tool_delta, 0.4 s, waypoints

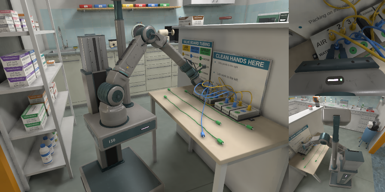R 410 429 1134, 65 76 -6, -8 0 -100, 16. Base. Camera 1193, -2 37 93, 100 5 0

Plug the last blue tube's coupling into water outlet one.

R494500508500498500484 B500500500
